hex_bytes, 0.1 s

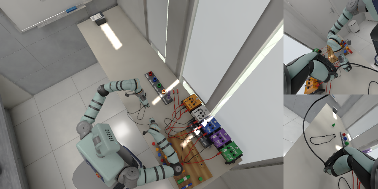R -38 1445 411, 0 100 0, -8 0 100, 6, tips 12 29 105, 18 46 105, 4 48 106. L -82 1229 490, 0 100 0, -68 0 74, 6, tips 13 -28 105, 18 -45 105, 3 -48 105. Base. Camera 1509, -8 90 42, 100 8 0

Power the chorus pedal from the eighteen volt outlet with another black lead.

7B27B17047FF7FF6D7FFF8008008008008008008008008008228228138017FE7CFFFF800800800800800800800800800800800800
